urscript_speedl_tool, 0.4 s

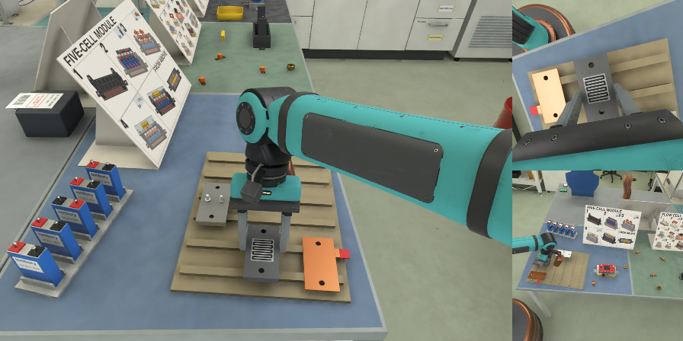R 23 492 382, -2 94 -34, -100 0 6, 57. Base. Camera 541, 1 65 76, 100 -2 0

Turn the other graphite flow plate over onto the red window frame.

speedl(in_tool([0.035, -0.001, -0.082, -0.01, -0.57, 0.00]), a=5)
rq_move(148)
set_base([0.000, 0.000, 0.000])
